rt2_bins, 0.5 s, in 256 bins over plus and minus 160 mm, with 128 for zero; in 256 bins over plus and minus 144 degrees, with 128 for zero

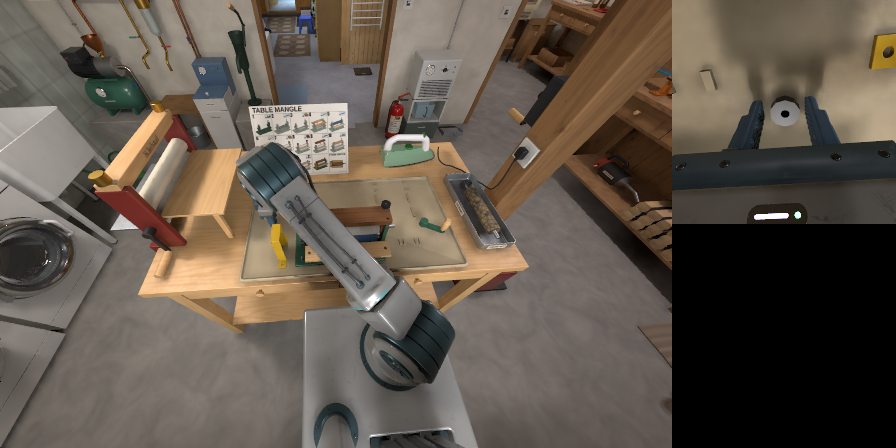R 554 357 24, 0 1 -100, -100 0 0, 42. Base. Camera -4 145 740, 59 -4 -81, -7 -100 0

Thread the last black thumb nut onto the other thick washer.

0 128 127 134 128 128 128 255 128 128 128
